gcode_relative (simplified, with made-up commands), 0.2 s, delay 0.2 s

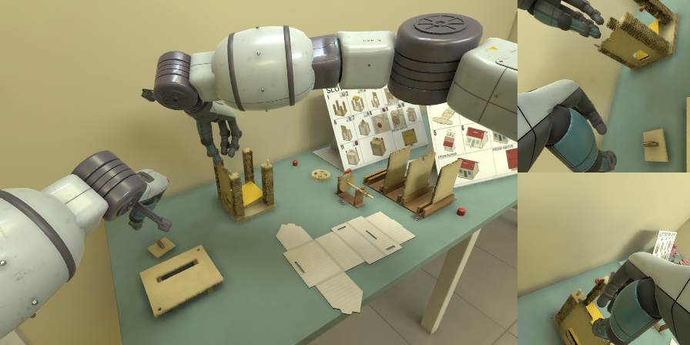R 885 119 184, 4 -3 -100, 60 -80 5, 21, tips 22 37 154, 30 78 155, 6 78 155. L 809 339 109, 39 31 -86, -80 57 -16, 17, tips 21 -31 153, 23 -82 155, 9 -55 93. Base. Camera 209 265 517, 81 -30 -51, -37 -93 -6

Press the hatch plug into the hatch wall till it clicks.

T1 G91 G1 X-0.7 Y0.0 Z0.4 A0.0 B-0.2 C8.1 S20.4
T2 G91 G1 X-5.1 Y-5.8 Z-13.7 A4.3 B-2.3 C-6.4 S3.6
T2 M100 (thumb) 0.3 -9.3 -2.4
T2 M100 (index) 1.4 10.6 -2.8
T2 M100 (middle) 0.0 0.0 -2.7
